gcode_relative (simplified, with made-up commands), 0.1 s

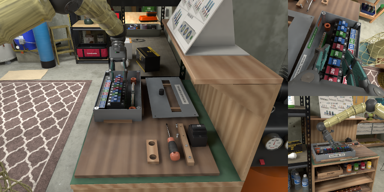R 766 33 124, -23 -52 -82, -91 42 -2, 48. Camera 471 -844 558, 38 77 -50, 90 -44 1

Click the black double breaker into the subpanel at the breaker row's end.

G91 G1 X6.1 Y-18.3 Z5.2 A0.2 B-4.2 C-2.6 S48.2
